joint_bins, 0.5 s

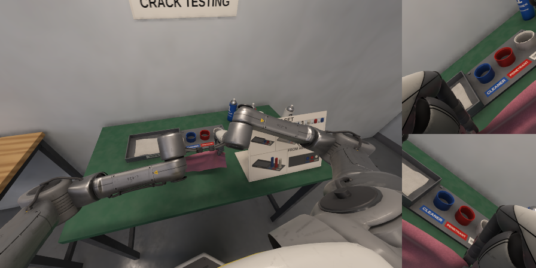R joints 27 63 -30 130 -144 87 -115, 506 -274 150, 3 0 -100, 98 -19 3, 0, tips 16 38 136, 19 54 135, 7 48 68, -11 47 60. L joints 58 19 -74 114 21 -94 84, 541 -104 149, 2 -1 -100, -97 23 -2, 0, tips 17 -40 136, 18 -55 135, 7 -49 68, -11 -47 60. Torso joints 831. Base. Head -22 44. Camera 130 -35 684, 67 -27 -70, -37 -93 0

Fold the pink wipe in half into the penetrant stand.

174 69 101 92 108 156 124 1 128 128 128 128 128 128 128 128 128 128 128 128 119 177 145 137 140 155 106 0 128 128 128 128 128 128 128 128 128 128 128 128 129 128 128 128 128 128
